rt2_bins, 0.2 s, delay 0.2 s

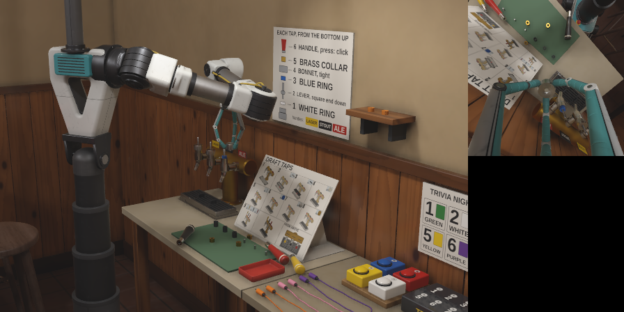R 493 -288 317, -1 1 -100, 33 94 0, 32, tips 0 -21 199, 19 12 199, -21 12 199. Base. Camera -1595 -1310 882, 87 42 -25, 43 -90 0

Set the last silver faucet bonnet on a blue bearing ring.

0 157 150 120 127 128 156 229 128 128 128 128 128 128 128 128 128 128 128 128
